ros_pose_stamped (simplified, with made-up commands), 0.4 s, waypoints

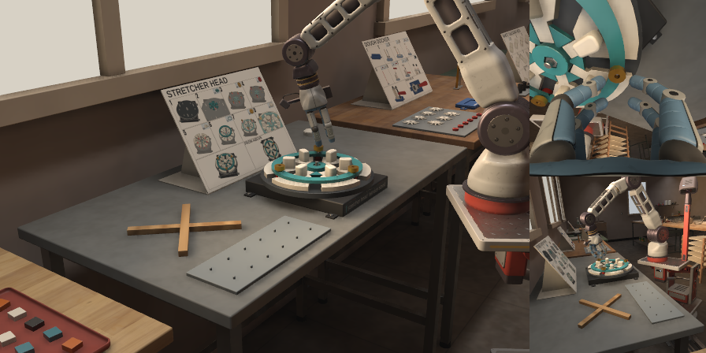R 725 -191 117, -27 -1 -96, 9 -100 -1, 33, tips 19 -24 147, 18 24 146, -18 23 146, -18 -24 146. Base. Camera 770 1427 584, 7 -94 -34, -100 -7 -2
pose: {position: {x: 0.7252, y: -0.1910, z: 0.1166}, orientation: {x: 0.989, y: 0.045, z: -0.139, w: 0.001}}
gripper: {position: 0.0326}
thumb: {thumb_x: 0.0188, thumb_y: -0.0243, thumb_z: 0.1469}
index: {index_x: 0.0184, index_y: 0.0243, index_z: 0.1463}
middle: {middle_x: -0.0184, middle_y: 0.0232, middle_z: 0.1461}
ring: {ring_x: -0.0184, ring_y: -0.0238, ring_z: 0.1463}
base: {forward: 0.0000, left: 0.0000, turn_left: 0.000}

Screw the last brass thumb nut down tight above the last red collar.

pose: {position: {x: 0.7305, y: -0.2017, z: 0.1162}, orientation: {x: 0.885, y: 0.450, z: -0.105, w: 0.053}}
thumb: {thumb_x: 0.0188, thumb_y: -0.0242, thumb_z: 0.1469}
index: {index_x: 0.0184, index_y: 0.0244, index_z: 0.1462}
middle: {middle_x: -0.0184, middle_y: 0.0235, middle_z: 0.1461}
ring: {ring_x: -0.0184, ring_y: -0.0239, ring_z: 0.1462}
base: {forward: 0.0000, left: 0.0001, turn_left: 0.000}
